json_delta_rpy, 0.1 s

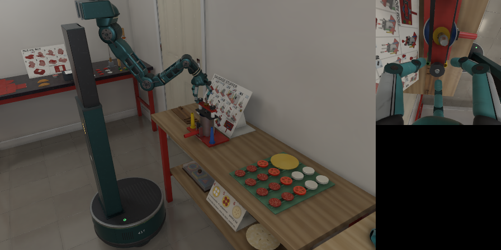R 475 -287 221, 0 1 -100, -92 39 0, 60, tips 0 -38 152, 33 19 152, -33 19 152. Base. Camera -345 -1714 906, 40 79 -46, 88 -48 -5

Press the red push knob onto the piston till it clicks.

{"arm": {"position": {"x": 0.7, "y": 1.2, "z": 9.8}, "rotation": {"roll": 0.0, "pitch": 0.0, "yaw": -0.2}}}
